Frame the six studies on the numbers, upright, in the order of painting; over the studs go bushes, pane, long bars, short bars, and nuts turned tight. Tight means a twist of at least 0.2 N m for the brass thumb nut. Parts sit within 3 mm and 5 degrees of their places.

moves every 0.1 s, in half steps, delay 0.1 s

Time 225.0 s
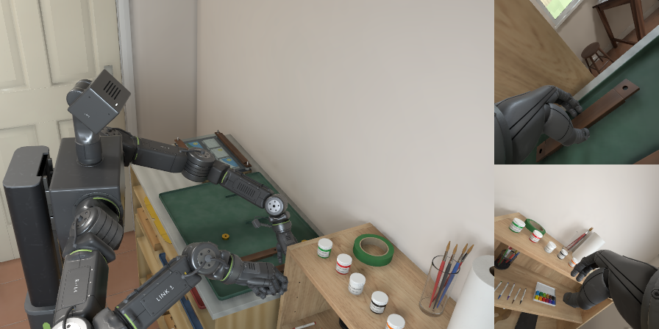C531 R527707460542591505590458511029t513519605i520560605m505560605r492534555l482532550e432698408 L547780562500600501451500587028t512481604i520440606m505440605r492466555l482468550e471716608

L501508498498512499500
L499510497
hold
hold
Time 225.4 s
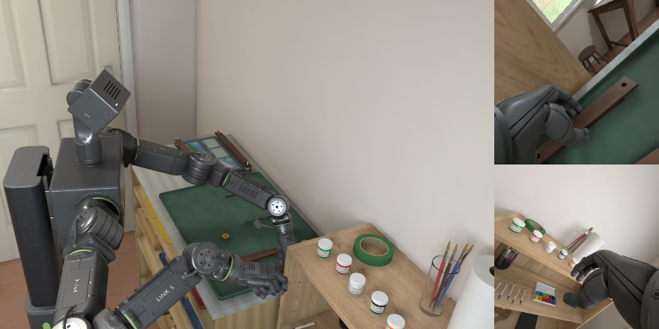C531 R527707459542591505590458510029t513519605i520560605m505560605r492534555l482532550e432698408 L548781562500600500455500589028t512481604i520440606m505440605r492466555l482468550e471717605

hold
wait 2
Lt500495500i500506500m500505500
hold
Lt500495500i500506500m500505500
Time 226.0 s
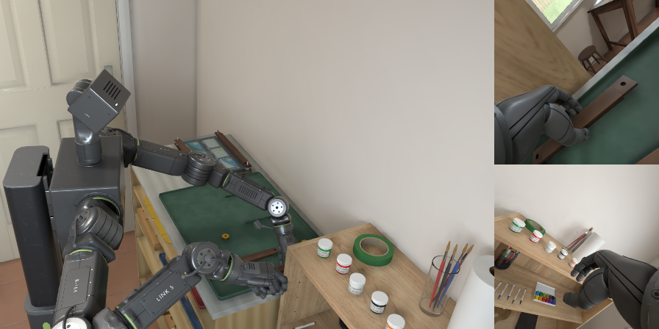C531 R527707460542591505590458511029t513519605i520560605m505560605r492534555l482532550e432698408 L548782561500600500455500589025t512480605i520443606m505442605r492466555l482468550e471717604

Lt501498500i500502500m500501500
Lt501493498i500504499m500502499r500500499l500499500
Lt501488497i499506498m500504498r500500497l501499498
Lt501486497i499507498m500505498
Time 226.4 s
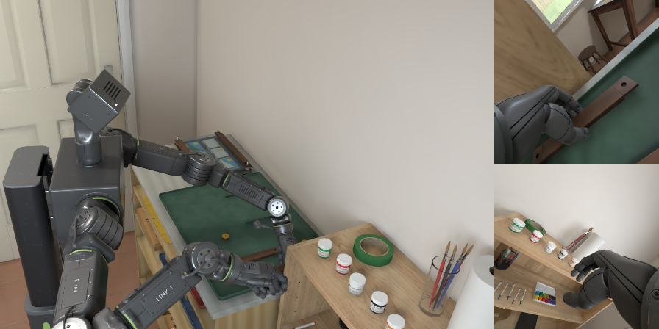C531 R527707460542591505590458511029t513519605i520560605m505560605r492534555l482532550e432698408 L548782562500600500455500589023t512479605i520444606m505444605r492466555l482467550e471717604

Lt501487497
L497494503i499508498m499506498r500500498l500500498
L497488503r500500498
L496472505500498500500r500500498l500500498
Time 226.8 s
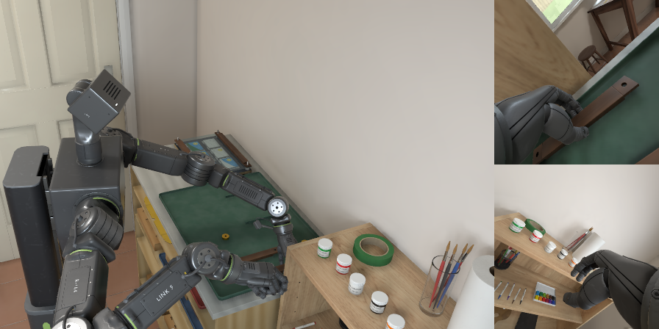C531 R527707460542591505590458511029t513519605i520560605m505560605r492534555l482532550e432698408 L548782562500600500455500589021t512478605i520444606m505444605r492466552l482467547e471717605

L495448507500496500500
L489442528500484500500r500500498l500499498e492462565
L477454560500464500500
L462476599500438500500
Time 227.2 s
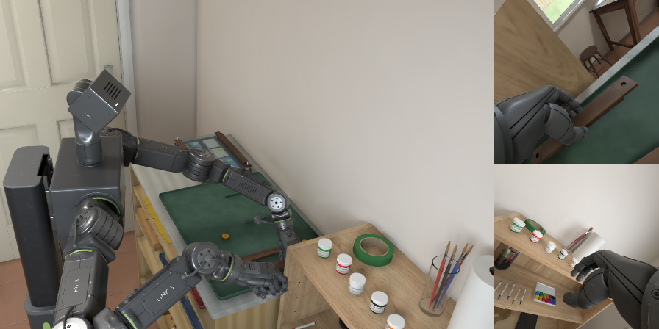C531 R527707459542591505590458511029t513519605i520560605m505560605r492534555l482532550e432698408 L547775563500600500451500587021t512478605i520445606m505444605r492466550l482466545e470712613

L447492632500418500500r500499498l500499498
L438496650497404501500
L433498658497398501500
L432498660496394500500
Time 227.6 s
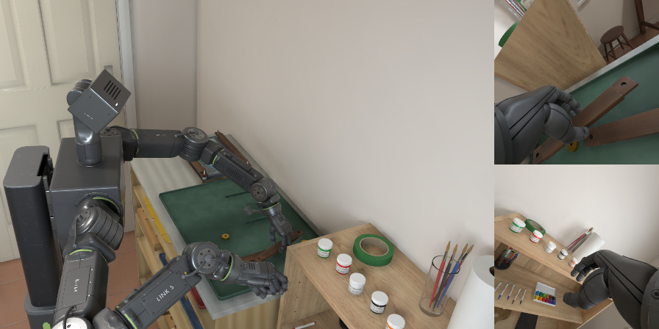C531 R527707460542591505590458511029t513519605i520560605m505560605r492534555l482532550e432698408 L541773581501600502423499564021t512478605i520445606m505444605r492466548l482465543e462707631

L434498661498392499500r499499499
L437496664498390499500
L438496667500390500500e416500562
L437494669500390500500e425498550
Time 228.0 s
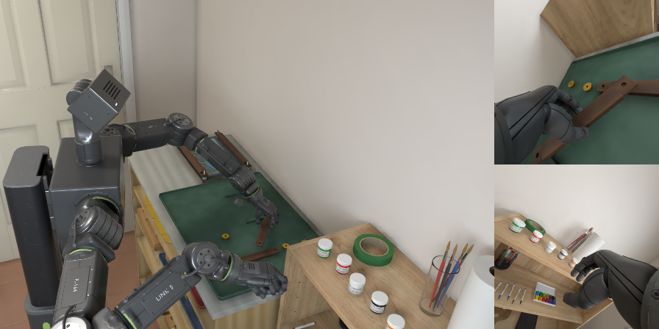C531 R527707460542591505590458511029t513519605i520560605m505560605r492534555l482532550e432698408 L530773609500600500400500505021t512478605i520445606m505444605r491465547l482465543e444704650

L437488669500390500500e435492541
L437476669502390501500e440490535
L437458669502390501500e448482529
L437450669502390501500e457478524
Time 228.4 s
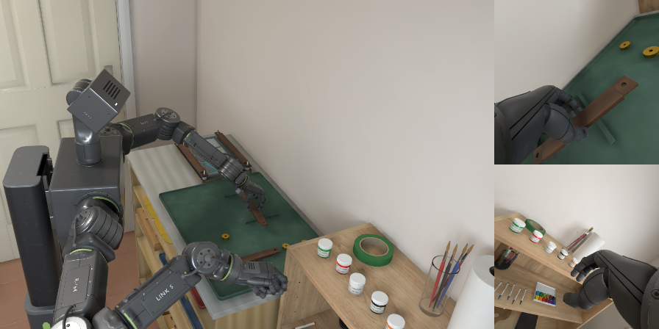C531 R527707460542591505590458511029t513519605i520560605m505560605r492534555l482532550e432697408 L520771635500600499414500448021t512478605i520445606m505444605r491465547l482465543e433703656

L436450666502390501500
L436462666502390501500
L436476666501390503500e496476505
L436488666501390503500e513464499
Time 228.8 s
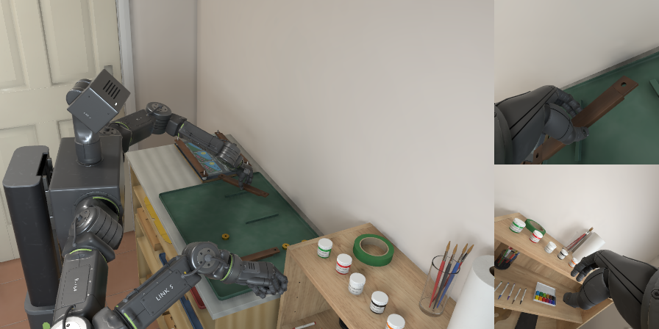C531 R527707460542591505590458511029t513519605i520560605m505560605r492534555l482532550e432697408 L510764661501600500457500410021t512478605i520445606m505444605r491465547l482465543e428700659

L436494666501392503500e531458493
L438498662501394503500e547462484
L441502653502400501500e559474475
L452512625502416501500
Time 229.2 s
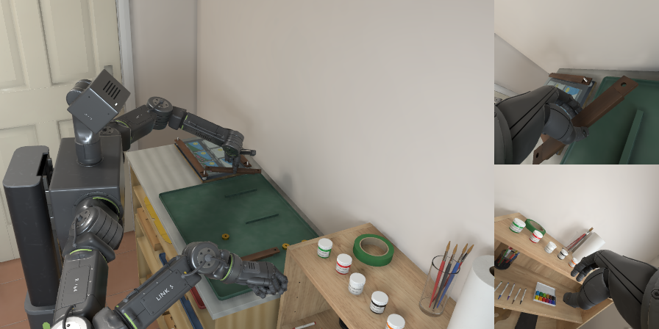C531 R527707460542591505590458511029t513519605i520560605m505560605r492534555l482532550e432698408 L502764684500600499507499400021t512478605i520445606m505444605r491465547l482465543e431695658

L466526590503440499500
L480532552502464501500
hold
L495512507
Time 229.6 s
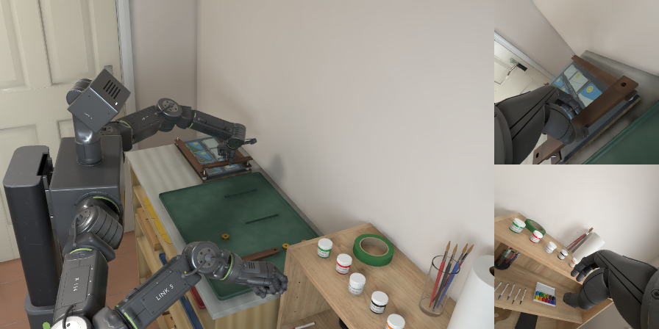C531 R527707460542591505590458511029t513519605i520560605m505560605r492534555l482532550e432697408 L495768702500600500545500411021t512478605i520445606m505444605r491465547l482465543e440697654

hold
hold
hold
hold
hold
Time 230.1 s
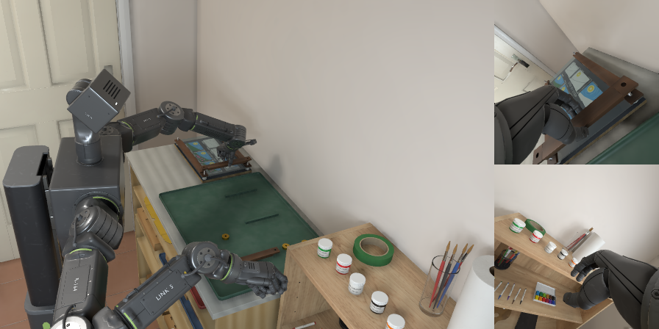C531 R527707460542591505590458511029t513519605i520560605m505560605r492534555l482532550e432697408 L495769702500600500546500411021t512478605i520445606m505444605r491465547l482465543e440697653

L500500496
hold
L500500496
hold
hold
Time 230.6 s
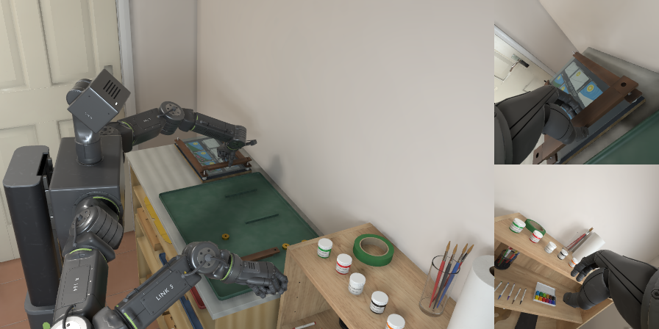C531 R527707460542591505590458511029t513519605i520560605m505560605r492534555l482532550e432697408 L495769702500600500546500411021t512478605i520445606m505444605r491465547l482465543e440697653

hold
L498498499t502487496i499507498m500505498r500499500l501501501
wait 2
Lt501487497l501501501
hold
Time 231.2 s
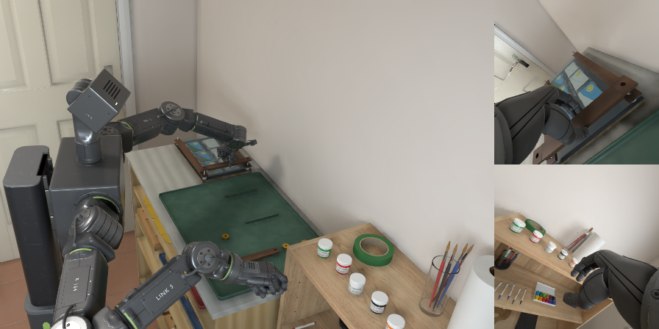C531 R527707460542591505590458511029t513519605i520560605m505560605r492534555l482532550e432697408 L495769702500600500546500411021t512478604i520444606m505444605r491464547l482466543e440697653

Li499506499
hold
hold
hold
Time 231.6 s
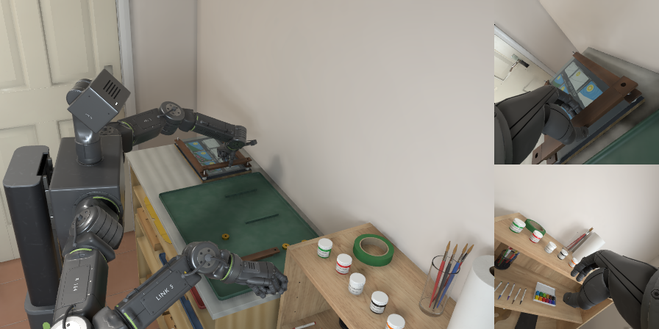C531 R527707460542591505590458511029t513519605i520560605m505560605r492534555l482532550e432697408 L495769702500600500546500411022t512478604i520444606m505444605r491464547l483467544e440697653

L498504499501500496500
L498510499503498497500
L498514499503498497500
L498516499
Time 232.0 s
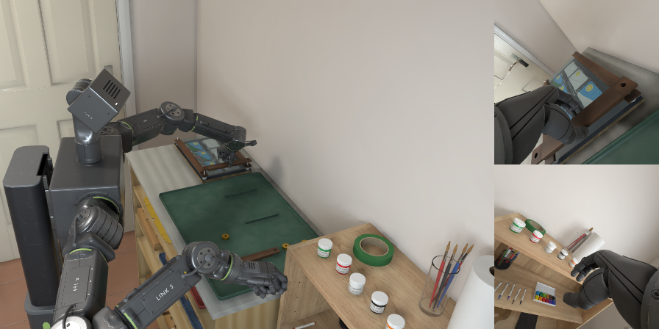C531 R527707460542591505590458511029t513519605i520560605m505560605r492534555l482532550e432697408 L495771702501600501547501412022t512478604i520444606m505444605r491464547l483467544e440698653

L498510499501500498500
hold
hold
hold
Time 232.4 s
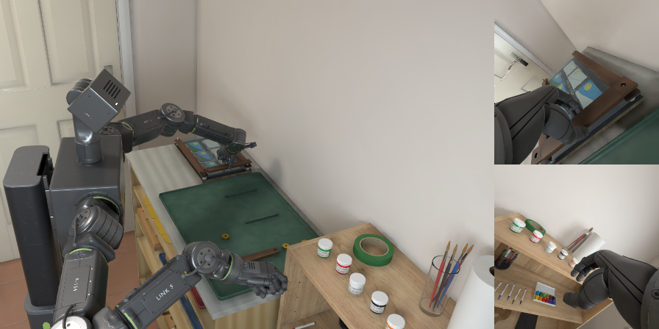C531 R527707460542591505590458511029t513519605i520560605m505560605r492534555l482532550e432697408 L495772702501600502547501412022t512478604i520444606m505444605r491464547l483467544e441699653

L497504497
L498510495
L498512495499500502500
L499512497498500506500
L500508500
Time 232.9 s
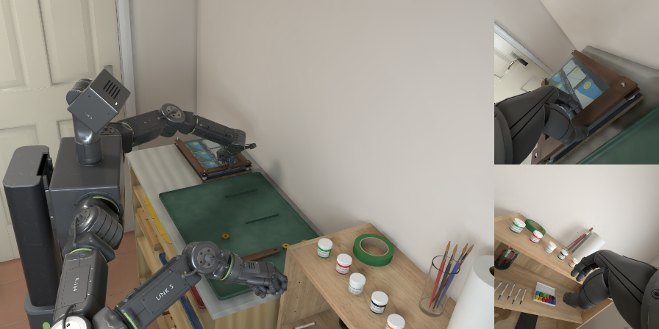C531 R527707460542591505590458511029t513519605i520560605m505560605r492534555l482532550e432697408 L495774701501600502547501412021t512478604i520444606m505443605r491464547l483467544e441700652

L504504501
L502504501501500498500
L498506499502500494500
L496506499
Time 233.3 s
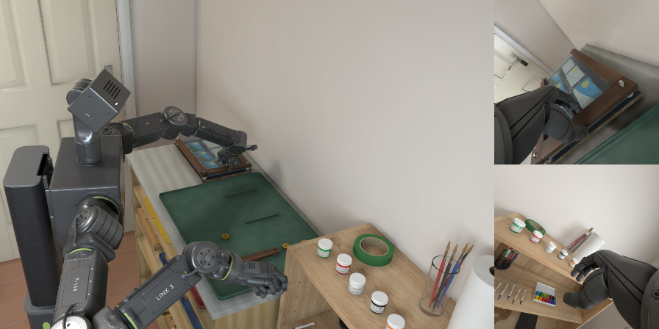C531 R527707460542591505590458511029t513519605i520560605m505560605r492534555l482532550e432697408 L496775702499600501547501412021t512478604i519444606m505443605r491464547l483467544e443701651

hold
hold
L498500499
hold
hold
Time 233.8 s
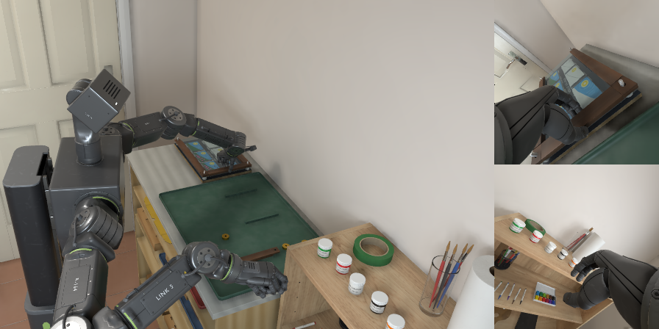C531 R527707460542591505590458511029t513519605i520560605m505560605r492534555l482532550e432697408 L495776702501600502547501412021t512478604i519444606m505443605r491464547l483467544e442701652

Lt501494499i500503499m500503499l500500501
Lt500501500i500501500m500501500l500500501
Li500499500m500499500l501500500
Lt500501500i500498500m500498500l500500499
Lt500502500i500497500m500497500
Lt500503500i500497500m500497500
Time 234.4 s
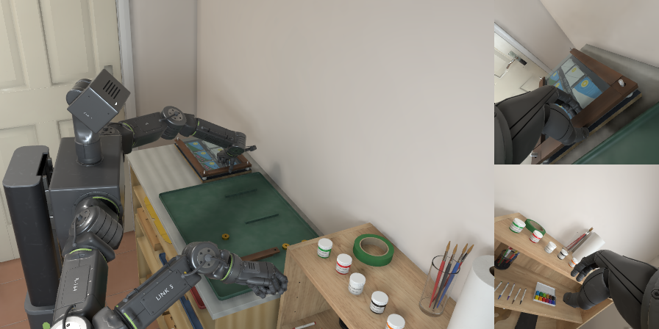C531 R527707460542591505590458511029t513519605i520560605m505560605r492534555l482532550e432697408 L496776701501600502547501412026t512480605i520442606m505441605r491464547l482467543e442701652

Li500496500m500498500l501500500
Lt500501500m500500499
Li499497500m500501500
hold
L497492501
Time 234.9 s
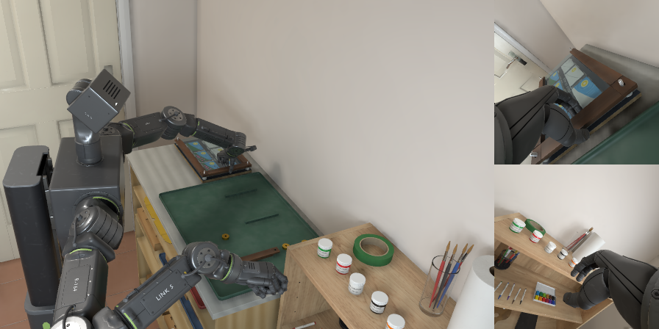C531 R527707460542591505590458511029t513519605i520560605m505560605r492534555l482532550e432697408 L496776701501600502547501412030t512482605i519438606m505440605r491464547l482467543e442701652

L497480501
L499458491500506500500i500499500r500501501l500500501
L501434475500516500500i501500500l500500503
L506430445500538500500t501500500i501501500r500502505l500499504e450440534
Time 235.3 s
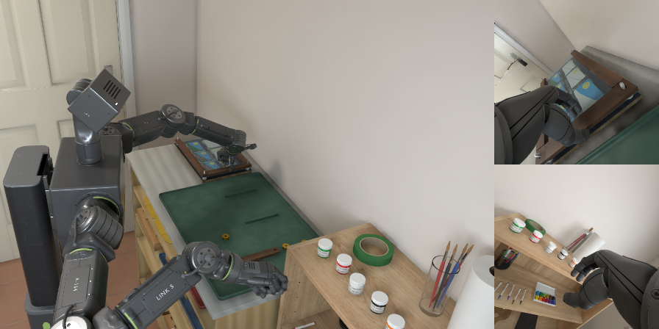C531 R527707460542591505590458511029t513519605i520560605m505560605r492534555l482532550e432697408 L496771701501600502544501410030t512482605i519437606m505440605r492465548l482467544e439698654

L512446406500564500500i501502499r500501503l500501504
L518470374500586500500r500502504l500501503
L521488350497602501500r500501503l500501502
L524496338497610501500
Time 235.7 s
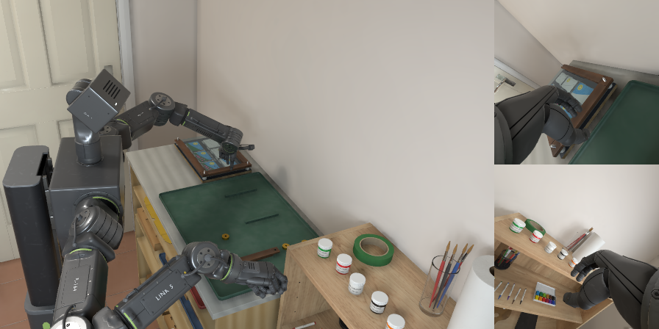C531 R527707460542591505590458511029t513519605i520560605m505560605r492534555l482532550e432697408 L499764684502600502506502400029t513482605i520439605m505440605r492467553l482468549e429690659

L526498332497616501500r500500502l501500501
L527498330497616501500e477492508
L527500328497616501500r500500501e490492505
Re502494501 L527500330497616501500r500499501e503490499
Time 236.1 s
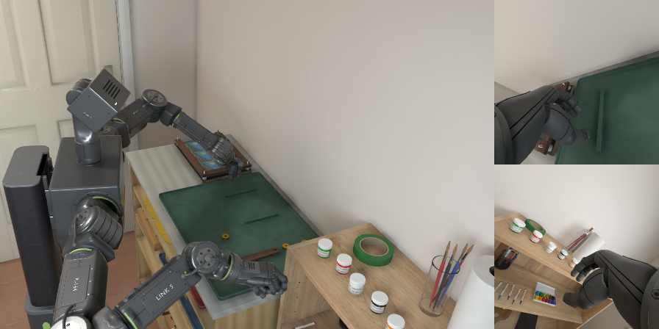C531 R527707460542591505590458511029t513519605i520560605m505560605r492534555l482532550e432697408 L503764662501600501454501411029t513482605i520439605m505440605r492467554l482468550e424690661

L527500330497618501500e516494493
L526500332498618499500e528492489
L527500330498618499500
L527500330498616499500
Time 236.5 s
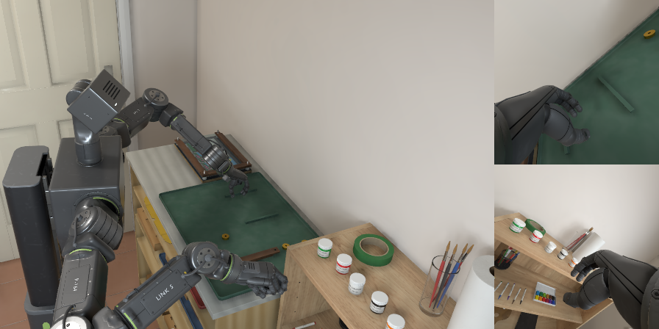C531 R527707460542591505590458511029t513519605i520560605m505560605r492534555l482532550e432697408 L508764632500600500407500463029t513482605i520439605m505440605r492466555l482468550e427688660

L524500331500616500500e565496471
L526500332500616500500e576492463
L526500332498618499500e587488452
L528498333498618499500e598490439
